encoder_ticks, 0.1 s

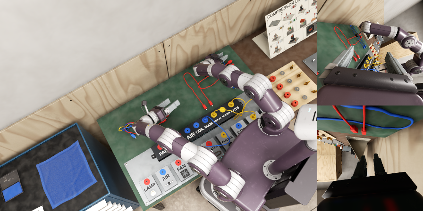R joints 9 60 48 31 105 -73 -57, 506 -464 97, -14 -91 -39, 97 -6 -22, 24. L joints 3 55 34 49 -105 -91 -92, 526 -2 214, -15 -98 -15, -69 -1 73, 94. Torso joints 800. Base. Camera 85 398 1554, 33 -23 -91, -76 -64 -12
2147,2726,2598,2405,3248,1221,1404,24,2083,2673,2437,2603,858,1012,1005,94,800,0,0,2048

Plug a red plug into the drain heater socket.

2222,2691,2580,2420,3435,1348,1388,24,2058,2710,2425,2519,857,1020,819,94,800,0,0,2048
